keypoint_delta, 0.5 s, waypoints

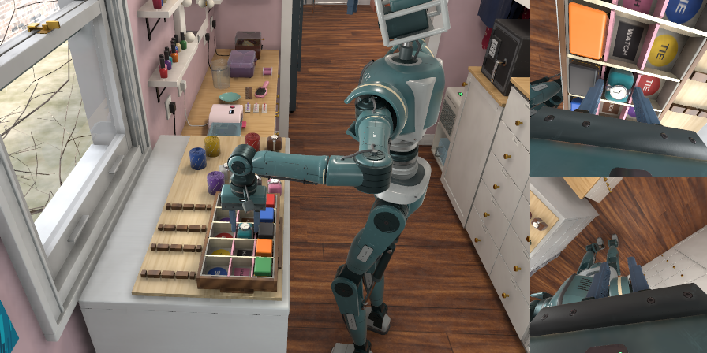R 314 418 1686, -1 100 0, 47 0 88, 30. L -54 779 908, 0 100 0, -100 0 5, 48. Base. Camera 843, 0 56 83, 100 0 0

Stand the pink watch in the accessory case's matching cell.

R500500500 L502469506506500500495500500 B500500500
